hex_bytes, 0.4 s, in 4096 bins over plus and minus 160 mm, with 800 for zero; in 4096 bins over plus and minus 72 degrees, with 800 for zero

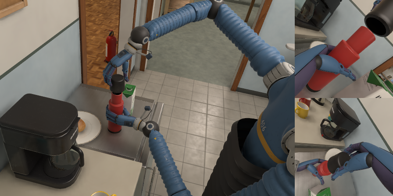R -51 689 1036, 0 100 0, -85 0 -53, 77, tips 14 0 145, 22 91 143, 6 92 143, -11 86 139. L -61 873 1070, -46 -1 89, 89 0 46, 60, tips 14 -4 146, 23 -84 140, 6 -74 141, -11 -82 137. Camera 958, 7 60 80, 99 -12 0

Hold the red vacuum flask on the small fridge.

7F87FD88E7C27DD80076E8008008008008008008008008008008008008008008008008008009C67FA814806800800800800800800800800800
